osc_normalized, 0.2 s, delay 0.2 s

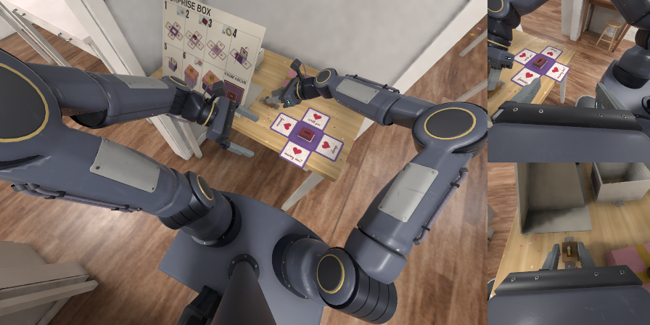R 565 154 41, 8 76 -64, 99 -11 0, 35. L 299 129 152, 24 -82 -53, -96 -28 0, 110. Base. Camera 27 26 592, 38 18 -91, 42 -91 0

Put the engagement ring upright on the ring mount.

[0.001, -0.003, 0.004, 0.000, 0.000, 0.000, 0.99, 0.000, 0.000, 0.000, 0.000, 0.000, 0.000, -1.00, 0.000, 0.000, 0.000]
